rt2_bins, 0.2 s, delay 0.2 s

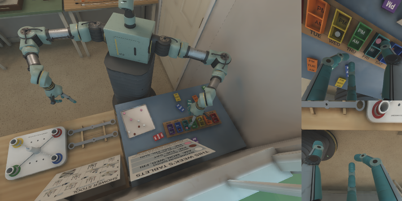R 443 -365 99, 0 0 -100, 1 -100 0, 62, tips 0 -85 146, 13 8 147, -14 8 147. L 321 523 69, -1 1 -100, 100 -9 -1, 61, tips 0 85 146, 14 -8 147, -13 -8 147. Base. Camera 759 252 959, -47 -4 -88, -22 97 7

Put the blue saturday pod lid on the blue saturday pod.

0 128 128 128 128 128 128 145 128 128 128 128 128 128 128 128 128 122 121 128 127 127 51 145 128 128 128 128 128 128 128 128 128 128 128 128
